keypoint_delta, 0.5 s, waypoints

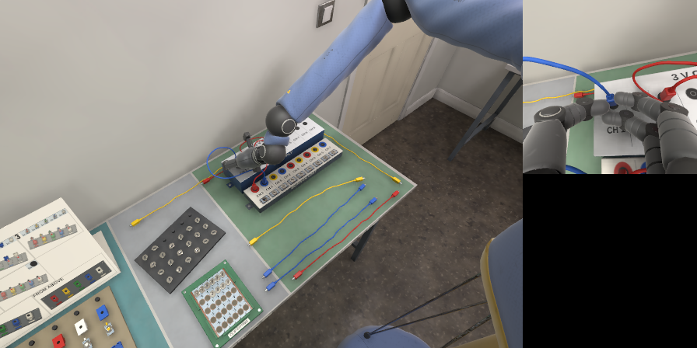R -124 824 701, -50 72 47, 83 25 50, 0, tips 0 -12 160, 15 15 162, -15 -1 156. Base. Camera 921, -3 79 62, 100 4 0

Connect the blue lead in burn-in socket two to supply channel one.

R500506500500500500500500500t500520487i500472481m500493494 B500500500
